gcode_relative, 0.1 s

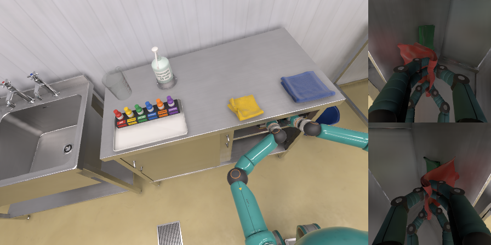R 786 -137 677, 84 20 -51, -52 0 -86, 0, tips 0 -9 146, 12 4 147, -12 3 147. L 787 -64 678, 83 -20 -52, 53 1 85, 0, tips 0 11 147, 12 -6 147, -12 -5 147. Base. Camera 260 365 1665, 53 6 -85, -17 -97 -18

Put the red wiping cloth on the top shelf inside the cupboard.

T1 G91 G1 X14.2 Y-0.7 Z-3.8 A-0.1 B-0.1 C0.2 S0.0
T2 G91 G1 X14.2 Y-0.9 Z-3.6
